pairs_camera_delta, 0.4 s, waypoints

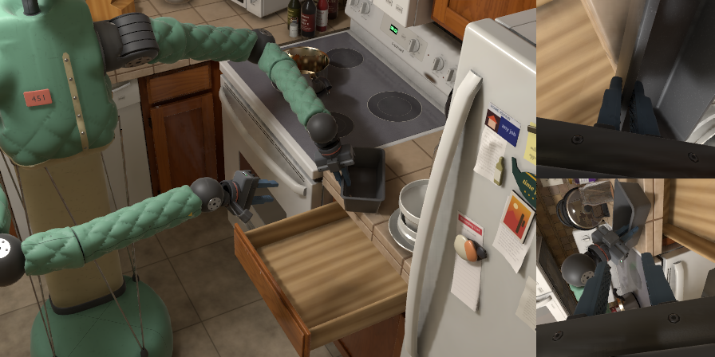R 6 34 1921, 77 -3 63, -29 87 39, 35. L 231 10 2167, 37 74 56, 92 -21 -33, 10. Camera 2368, 0 -77 -64

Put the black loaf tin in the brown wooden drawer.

R: position x=+0 y=+0 z=+0 rotation rx=-0.5 ry=-0.1 rz=+0.3 | L: position x=-9 y=-8 z=+11 rotation rx=-0.1 ry=+11.7 rz=+10.0 grip=-10
